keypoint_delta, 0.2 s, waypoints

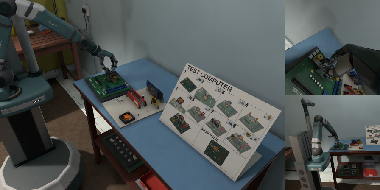R -196 648 1145, 14 98 -11, 81 -5 59, 28, tips 15 25 124, 21 68 125, 4 68 125. Base. Camera 735, 0 59 81, 100 0 0

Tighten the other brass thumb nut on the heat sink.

R475505531527492473520494495t500500500i500500500m500500500 B500500500
